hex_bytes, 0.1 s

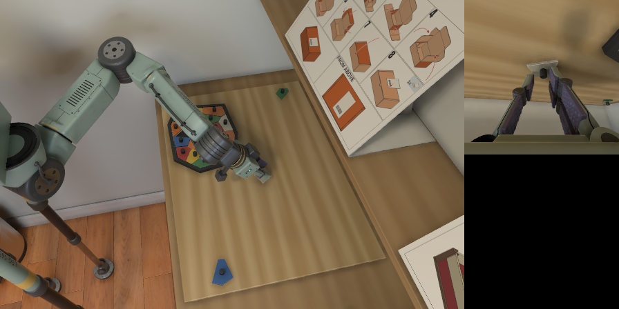R 85 815 560, 53 81 26, -44 -1 90, 26. Base. Camera 859, 0 80 61, 100 0 0

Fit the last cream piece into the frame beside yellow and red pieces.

7F480280A7FF94F800C86800800800
